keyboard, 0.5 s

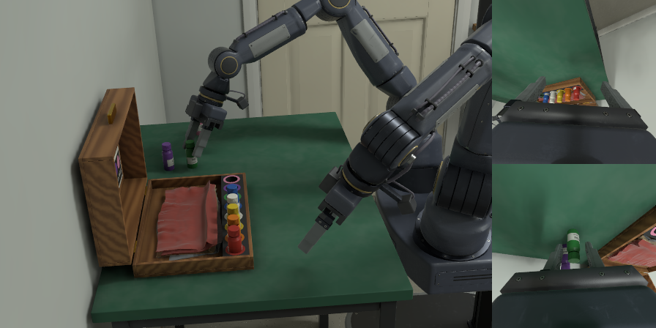R -170 684 1429, -41 88 -25, 52 0 -86, 44. L 95 624 957, -46 85 25, -48 0 -87, 110. Base. Camera 734, -3 46 89, 100 6 0

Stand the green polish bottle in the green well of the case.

R> f6 x4
